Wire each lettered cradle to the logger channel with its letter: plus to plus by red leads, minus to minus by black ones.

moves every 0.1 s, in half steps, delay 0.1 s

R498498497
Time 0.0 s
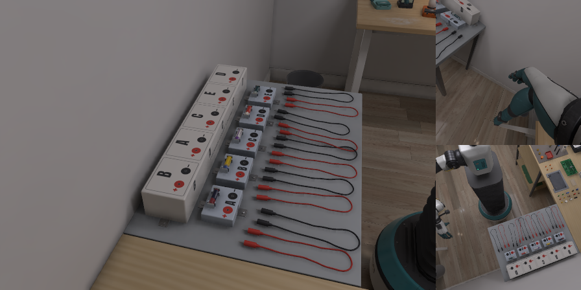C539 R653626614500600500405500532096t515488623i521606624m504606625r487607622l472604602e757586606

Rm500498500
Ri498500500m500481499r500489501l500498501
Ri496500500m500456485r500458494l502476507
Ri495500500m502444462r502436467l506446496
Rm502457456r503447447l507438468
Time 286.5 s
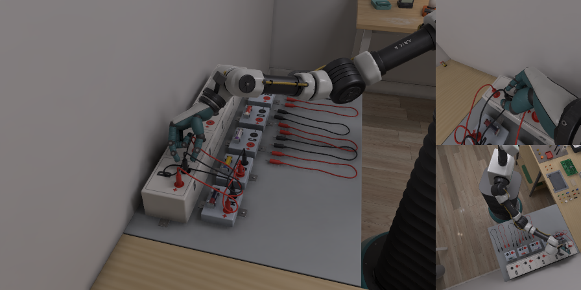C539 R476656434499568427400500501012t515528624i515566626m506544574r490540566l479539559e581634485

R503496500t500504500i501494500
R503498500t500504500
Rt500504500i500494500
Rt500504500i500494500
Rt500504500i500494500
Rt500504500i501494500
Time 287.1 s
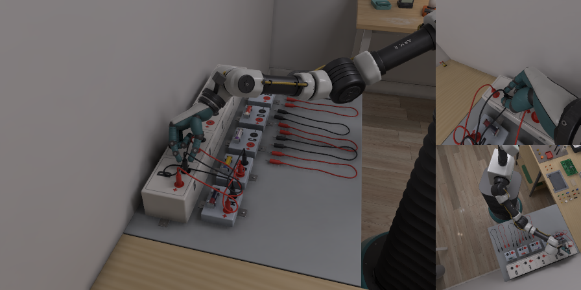C539 R476656434499568427400500501002t515534624i516557626m506544574r490540566l479539560e581634484

Rt500504500
Rt500506498i501492497
R503498500t500508498i501490497m500500498r500500498l500501498
R504504499t500508498i501490497m500500497r500500497
R504510499500498500500t500508498l500500498
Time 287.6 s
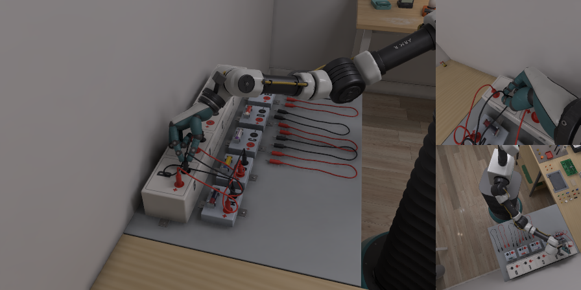C539 R476656434499568427400500502000t515535624i516553626m506544573r490540565l479539559e581634484

R504516499500494500500m500500497l500500498
R501522502502490499500
R501526502503486498500m500500499
R506528501503492498500
R508528501503508498500
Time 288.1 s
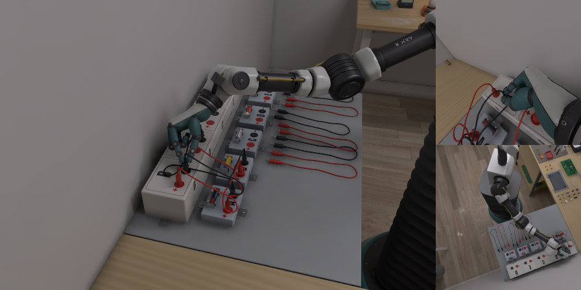C539 R476657434503567426400499494000t517535625i516552626m506544570r490540563l478540556e579629483

R510526500503516498500
hold
hold
hold
R504506499t498507498i501494498
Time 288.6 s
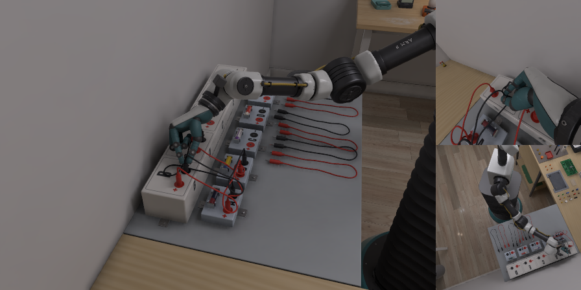C539 R476658434498568426400498501000t517535625i516552626m506544570r490540563l478540556e581634484

R503496500t498501499i500502500m500500502r500500501l501500502
R503490508t498494500i499511500m500500504r500500502l500500502
R503484515t499492500i499514500
R505472524t499492500i499513499r500500502l500500502
R505458528t499496500i499507500
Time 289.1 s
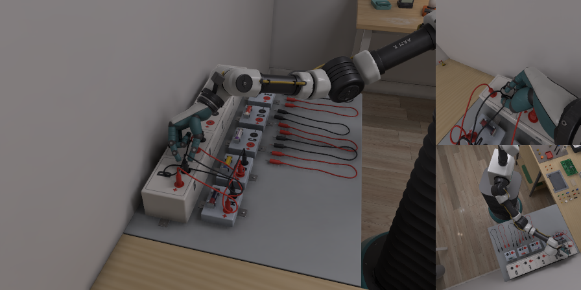C539 R476655437499568427400500501011t515528625i516565625m506544574r490540565l478540558e581633487

R507444537t500499500
R505438541i499500500
R504456529i500499500
hold
R504494499
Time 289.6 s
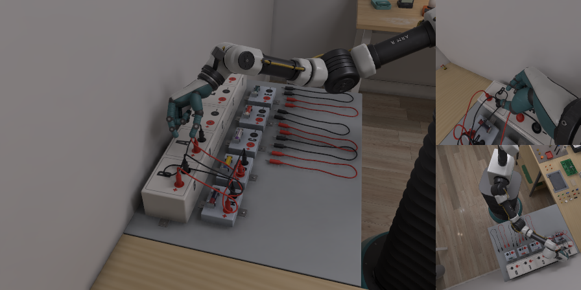C539 R476645445499568427400500501013t515527625i515567626m506544574r490540566l479539560e580631493

hold
hold
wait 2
R504496502
hold
hold
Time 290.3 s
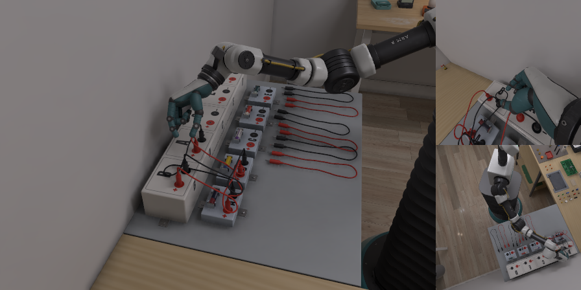C539 R476645445499568427400500501013t515527625i515567626m506544574r490540566l479539560e580631493

hold
B499501496
B495505484
B491510467
B487514452
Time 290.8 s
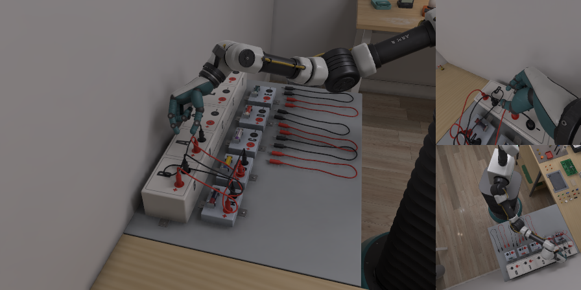C539 R479646458494568427400500508013t515527625i515567626m506544574r490540566l479539560e585632498

B484517440
B482519435
B482520434
B484519437
B486516446
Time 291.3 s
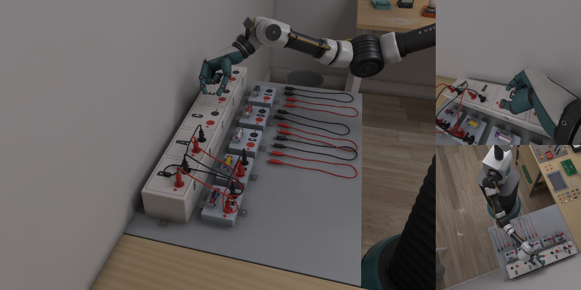C539 R499645505477568431405499531013t515527625i515567626m506544574r490540566l479539560e610632518

B489512459
B494507476
hold
hold
hold
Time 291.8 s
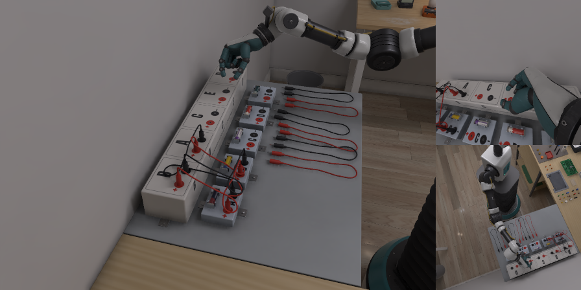C539 R505645515473568432407500537013t515527625i515567626m506544574r490540566l479539560e619631523

hold
hold
hold
hold
hold
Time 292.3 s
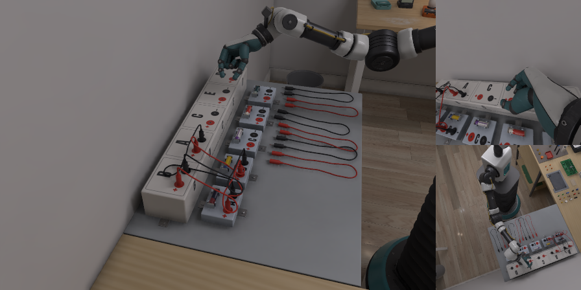C539 R505645515473568432407500537013t515527625i515567626m506544574r490540566l479539560e619632523

hold
hold
R507496490507494503500
R515498479516488508500
R525500462528478515500
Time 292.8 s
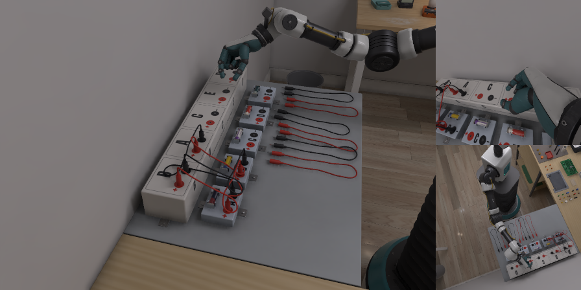C539 R507646513474572436405494531013t515527625i515567626m506544574r490540566l479539560e620633523

R531502448540468521500
R536504440546464523500
R539504438548462522500
R539506438548462522500
R539506435549460524500
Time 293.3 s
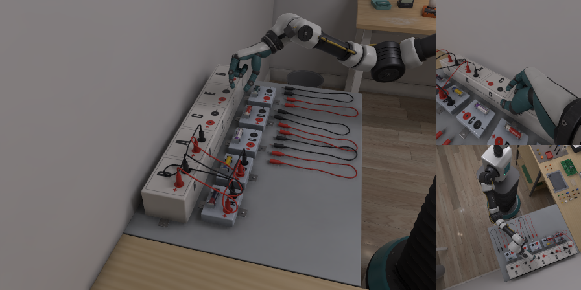C539 R515648498475589462405469491013t515527625i515567626m506544574r490540566l479539560e625642520

R540506436549462524500
R540506436549462524500
R540508436548460522500
R540512436548460522500
R539516438548462522500
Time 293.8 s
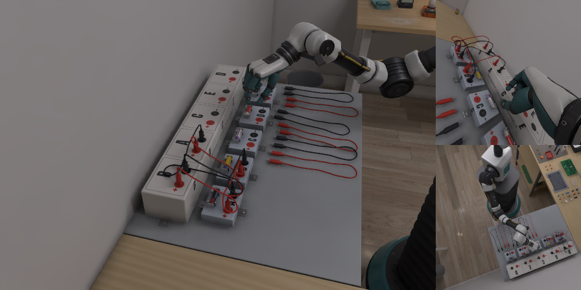C539 R524651485465593490421464450013t515527625i515566626m506544574r490540566l479539560e630651511

R540522436549462524500
R540528439548462522500
R541538441548462522500
R541552441548460522500
R540562442546462523500
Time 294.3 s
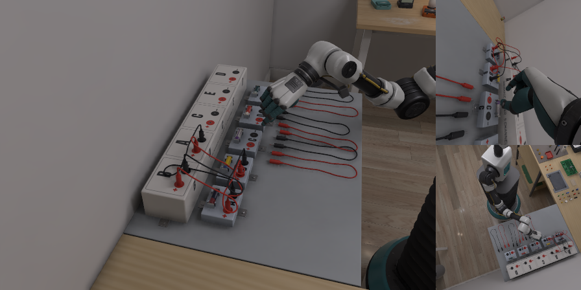C539 R533661470446583513451481415013t515527625i515567626m506544574r490540566l479539560e639660496

R534562451540468521500
R526558461532474517500
R519550474521482509500
R511540485514490505500
R505528494
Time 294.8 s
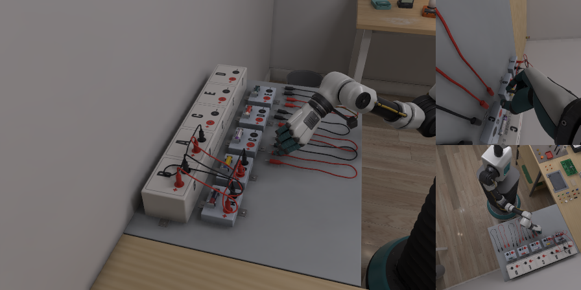C539 R538675462433571520471500404013t515527625i515566626m506544574r490540566l479539560e649666486

R505518496
hold
R502498499
R502496499
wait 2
R499508498
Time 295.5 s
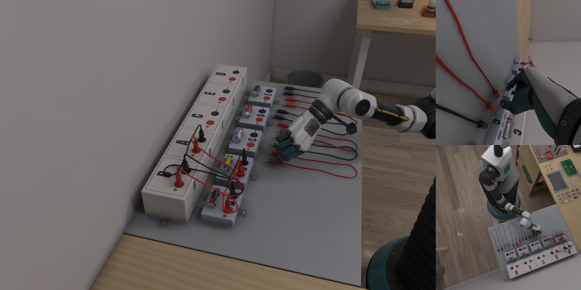C539 R539678461432571521471500404013t515527625i515566626m506544574r490540566l479539560e650666486

R496520501500498500500
R496524501
R497522500
R502520499
R503516498
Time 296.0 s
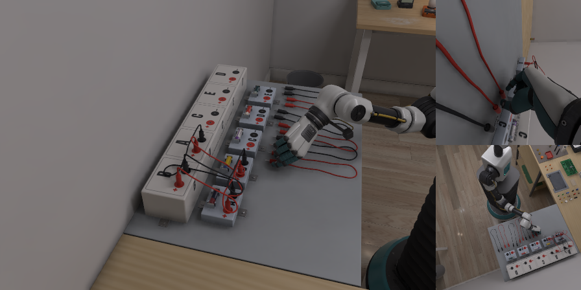C539 R537684462432571520472500404013t515527625i515566626m506544574r490540566l479539560e650667487

hold
hold
R502502499
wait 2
Rt501506500i500495500
R502504499
Ri501494500
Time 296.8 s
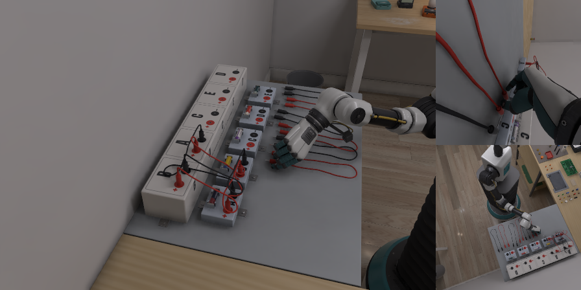C539 R537684461432570520472500404009t514530625i515565626m506544574r490540566l479539560e651667487

Rt501506500i501493500
Rt501506500i501493500
Ri501492499
Rt500506500i501490499
R504504502502500499500t500504499i501492498
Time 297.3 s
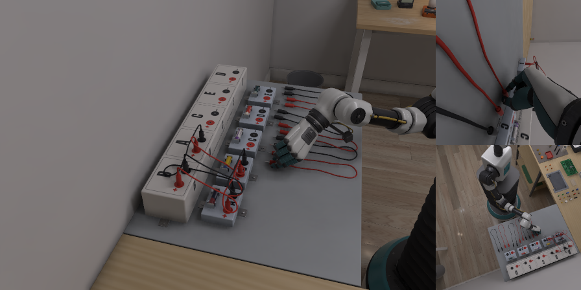C539 R537684461432570519472499404002t515536625i515561627m506544574r490540566l479539560e650667487

Rt501510496i502486495m500500498r500500499l500500499
Rt502516493i503480492m500500497r500500497l500500497
Rt503518493i504479492l501500497
Rm500500497r500500497
Rt502517494m500500497r500500497l501501498
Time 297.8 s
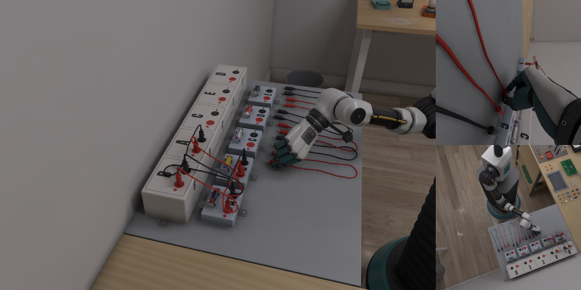C539 R537684461431570519472499404000t515537624i516559626m506544571r490540563l479539557e651667487

R503506500m500500497l500500498
Ri503479492m500500497r500500497l500500498
Rm500500497r500500497l500500498
hold
Rm500500497r500501497l500501498
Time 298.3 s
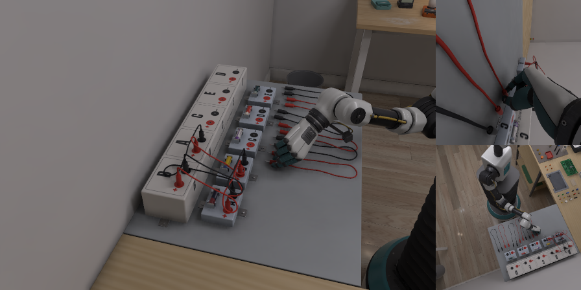C539 R537684461431570519472499404000t515537624i517559626m506544566r491540558l479540553e651667487

hold
hold
Rt502517494m500501498r499501499l500501499
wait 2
R504498502r500502499l500500499
R504488502500500497500
R501468504491500494500
